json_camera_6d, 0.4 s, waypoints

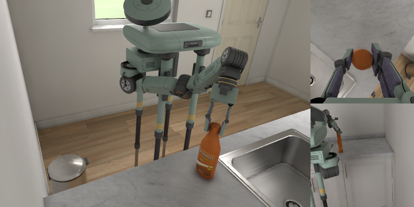R 203 84 816, -27 96 1, -92 -26 31, 38. Camera 679, 7 -87 -49
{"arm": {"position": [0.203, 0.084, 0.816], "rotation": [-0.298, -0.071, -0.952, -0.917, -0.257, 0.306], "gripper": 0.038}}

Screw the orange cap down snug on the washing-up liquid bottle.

{"arm": {"position": [0.203, 0.088, 0.816], "rotation": [-0.312, -0.054, -0.949, -0.911, -0.266, 0.315], "gripper": 0.000}}
